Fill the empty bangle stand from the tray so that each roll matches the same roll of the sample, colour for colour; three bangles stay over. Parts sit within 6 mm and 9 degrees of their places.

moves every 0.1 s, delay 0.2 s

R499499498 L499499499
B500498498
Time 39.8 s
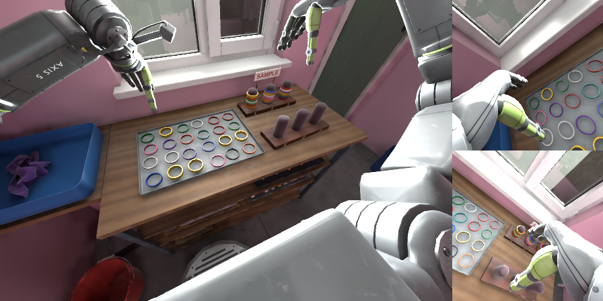C550 R549536367500600499461501592096t515488623i521606624m504606625r487607622l472604602e606535311 L445560356500600501539501408096t515512623i521394624m504394625r487393622l472396602e405532277 E477550

L500499498 B499491494
R501499499 B499482488
B498473482
B497464476
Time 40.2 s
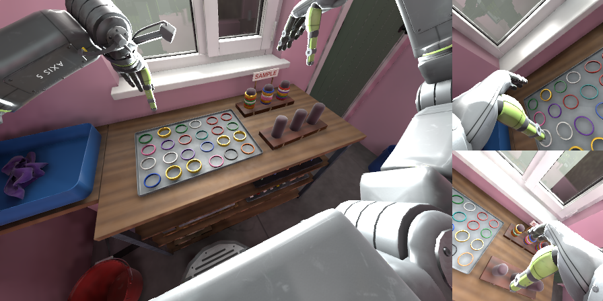C550 R549536367501600499461501592096t515488623i521606624m504606625r487607622l472604602e608535312 L445560356500600501539501408096t515512623i521394624m504394625r487393622l472396602e406532277 E477550

B496457471
B495451466
B495447463
B494443461
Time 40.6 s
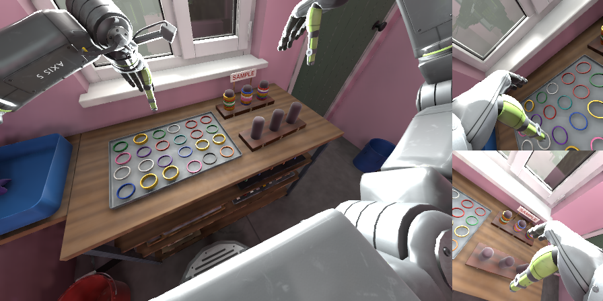C550 R549536367500600499461501592096t515488623i521606624m504606625r487607622l472604602e604535312 L445560356500600500539500408096t515512623i521394624m504394625r487393622l472396602e402532275 E477550

B494441460
B494441459
B494441459
B494443461
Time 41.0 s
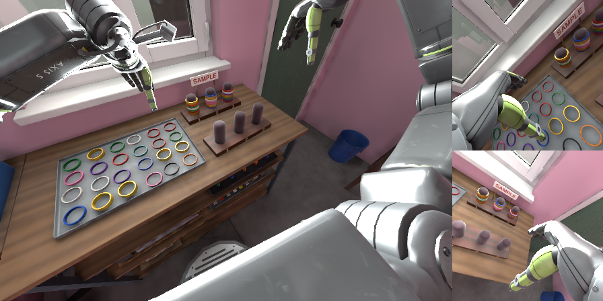C550 R549536367500600499461501592096t515488623i521606624m504606625r487607622l472604602e607535311 L445560355500600500539501408096t515512623i521394624m504394625r487393622l472396602e405532277 E477550

B495448465
B496452467
B496458471
B497466476
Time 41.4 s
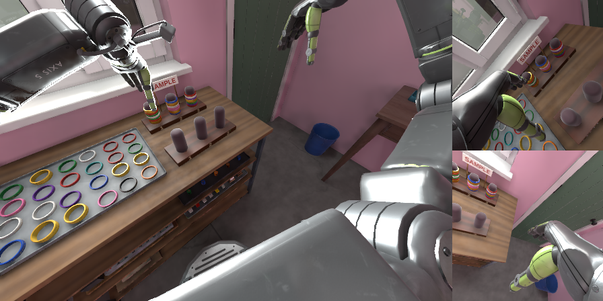C550 R548536367500600499461501592096t515488623i521606624m504606625r487607622l472604602e602535311 L444560355499600500539501408096t515512623i521394624m504394625r487393622l472396602e401532274 E477550

R498498498 B498474482
B499482488
B499491494
hold
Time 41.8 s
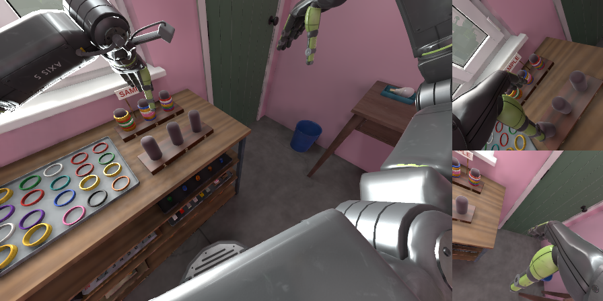C550 R548536367500600499461501592096t515488623i521606624m504606625r487607622l472604602e605535311 L444560355499600500539501408096t515512623i521394624m504394625r487393622l472396602e403532276 E477550

hold
hold
hold
hold
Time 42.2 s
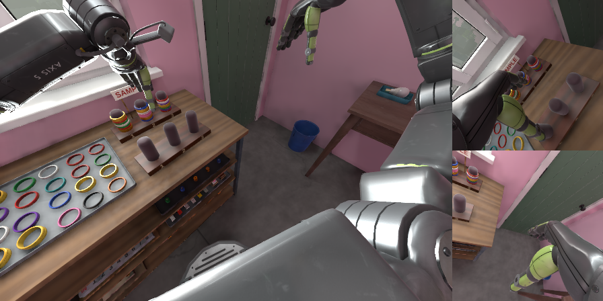C550 R548536367500600499461501592096t515488623i521606624m504606625r487607622l472604602e607535312 L444560356500600501539500408096t515512623i521394624m504394625r487393622l472396602e405532277 E477550

hold
hold
hold
E504499
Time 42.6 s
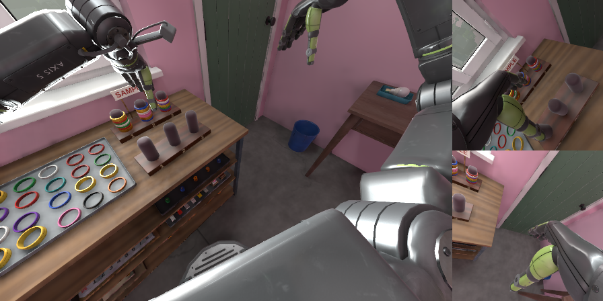C550 R549536367500600499461501592096t515488623i521606624m504606625r487607622l472604602e606535311 L445560356500600500539501408096t515512623i521394624m504394625r487393622l472396602e404532277 E477550

L500499499 E523496
E554491
E588486
E614482
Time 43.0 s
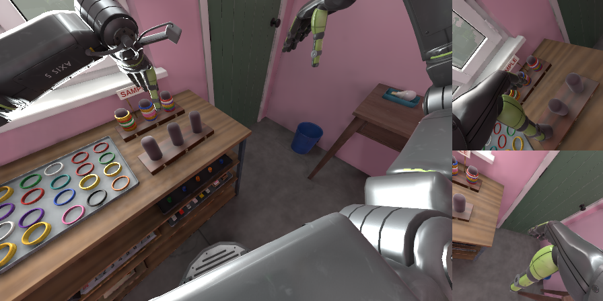C550 R555536365500600499465501594096t515488623i521606624m504606625r487607622l472604602e610535306 L451560358500600500535501406096t515512623i521394624m504394625r487393622l472396602e407532281 E480550

E626480
E620481
E597484
R499499499 E562490
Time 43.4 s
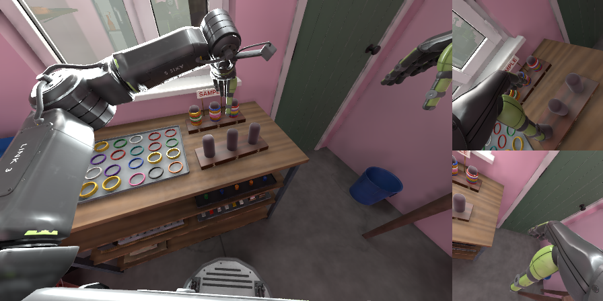C545 R616538319500600499518501598096t515488623i521606624m504606625r487607622l472604602e633537240 L522562366500600501483501402096t515512623i521394624m504394625r487393622l472396602e445534322 E510545

hold
hold
hold
hold
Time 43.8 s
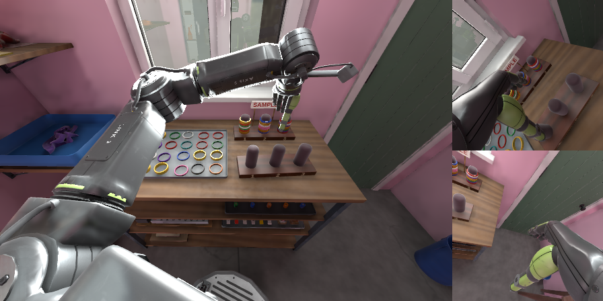C543 R632539292499600499538501592096t515488623i521606624m504606625r487607622l472604602e632537212 L550563358500600501462501407096t515512623i521394624m504394625r487393622l472396602e466534331 E523543

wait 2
L489500502500497500500t500496501i500504501m500505500r500505500l500503502
L478503506500494500500t500489501i500512501m500512500r500512500l500509505
L465511510500490500500i500513501m500512500r500512500
L457519513500487500500t500487500i500512500m500512500r500512500l501509504
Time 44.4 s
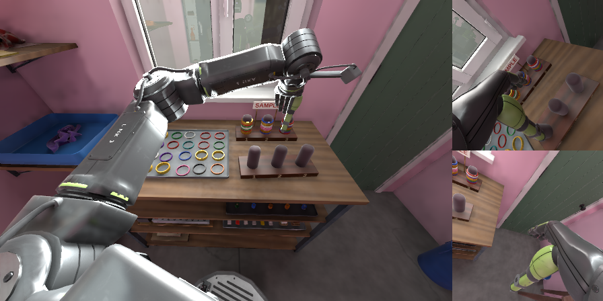C543 R632539292499600499538501592096t515488623i521606624m504606625r487607622l472604602e632537211 L548563359500600501465501406096t515510624i521397625m504396625r488396622l472397603e463535332 E523543

L453526514500484500500t500498500i500499500m500501500r500506500
L454530513500483500500t500493501i500502500m500502500r500507500l501506502
L458533512500482500500t500497500r500504500
L459535512499481501500t500492500i500505500m500503500
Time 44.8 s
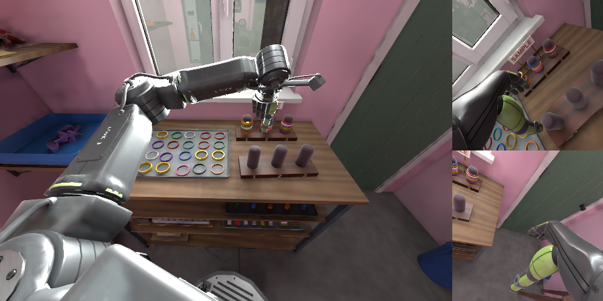C543 R632538292499600499538501592096t515488623i521606624m504606625r487607622l472604602e632537211 L530573364500600501484501401076t515499624i521407626m504407625r488409622l473407608e449540334 E523543

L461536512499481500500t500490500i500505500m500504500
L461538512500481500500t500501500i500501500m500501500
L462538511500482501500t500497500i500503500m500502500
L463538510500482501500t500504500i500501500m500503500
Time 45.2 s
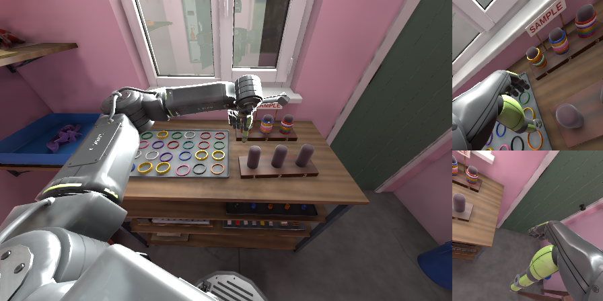C543 R632539292499600499538501592096t515488623i521606624m504606625r487607622l472604602e632537211 L513588370501600500513500401063t515490625i521413626m504410625r488413622l473411609e439548333 E523543

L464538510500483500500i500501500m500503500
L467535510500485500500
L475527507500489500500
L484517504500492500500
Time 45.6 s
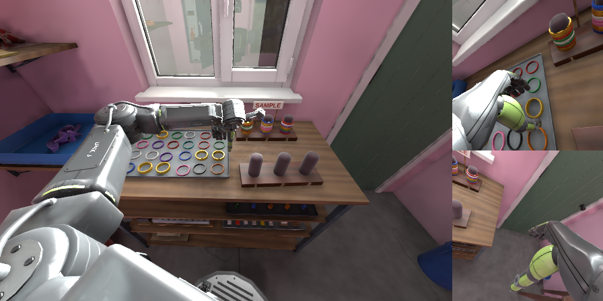C543 R632539292499600499538501592096t515488623i521606624m504606625r487607622l472604602e632537211 L498605374500600500538500407064t515492625i521414626m504413625r488413622l473411609e432555332 E523543

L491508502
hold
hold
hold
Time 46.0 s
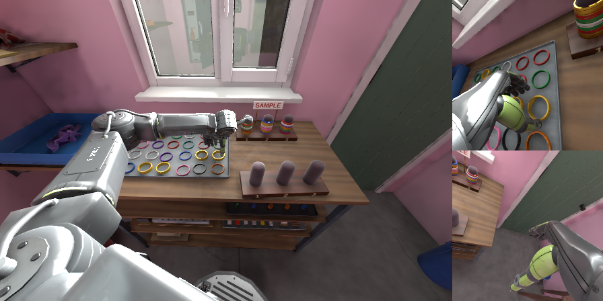C543 R632539292499600499538501592096t515488623i521606624m504606625r487607622l472604602e633537211 L492612376500600500546500411064t515493625i521414626m504413625r488413622l473411609e431558331 E523543

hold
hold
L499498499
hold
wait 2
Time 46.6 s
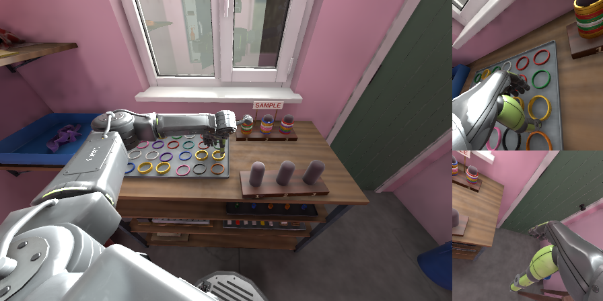C543 R632539292499600499538501592096t515488623i521606624m504606625r487607622l472604602e633537211 L492611376500600500546500411064t515493625i521414626m504413625r488413622l473411609e431558331 E523543

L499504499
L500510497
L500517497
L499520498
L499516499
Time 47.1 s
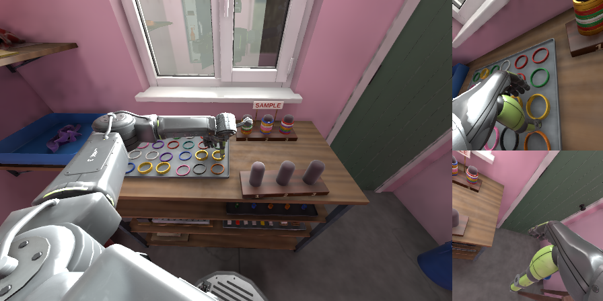C543 R632539292499600499538501592096t515488623i521606624m504606625r487607622l472604602e633537211 L493616375500600500546500411064t515493625i521414626m504413625r488413622l473411609e431559331 E523543

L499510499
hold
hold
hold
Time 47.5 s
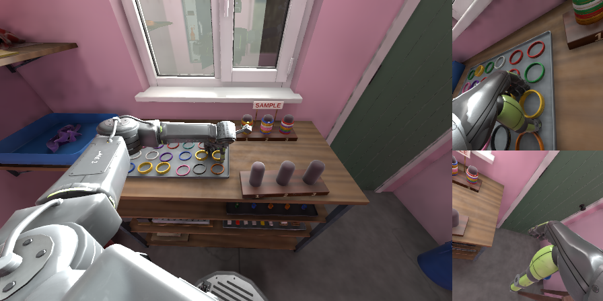C543 R632539292499600499538501592096t515488623i521606624m504606625r487607622l472604602e633537211 L492621375500600500546500411064t515493625i521414626m504413625r488413622l473411609e431562331 E523543

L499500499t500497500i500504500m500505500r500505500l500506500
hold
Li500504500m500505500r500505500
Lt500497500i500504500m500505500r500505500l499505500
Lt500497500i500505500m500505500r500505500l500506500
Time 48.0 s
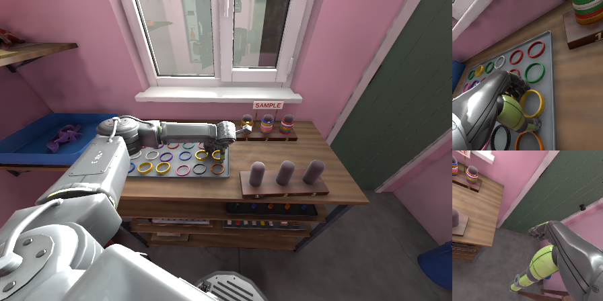C543 R632539292499600499538501592096t515488623i521606624m504606625r487607622l472604602e633537211 L492621375500600500546500411058t515491625i521416626m504418625r488417622l473417609e431562331 E523543

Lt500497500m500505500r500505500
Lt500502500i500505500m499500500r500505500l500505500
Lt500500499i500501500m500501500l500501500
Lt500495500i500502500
